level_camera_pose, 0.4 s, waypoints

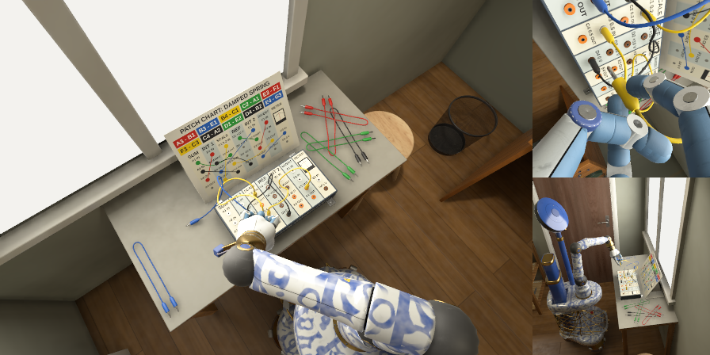R -4 798 200, 13 84 53, 10 -54 83, 18, tips 0 28 102, 11 7 146, -10 2 145. Base. Camera 995, 1 93 37, 100 -1 0
R499699300513584553510446583018t500500500i500500500m500500500 B500500500

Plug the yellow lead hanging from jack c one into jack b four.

R499721300512573568512431572016i479495488m520500490
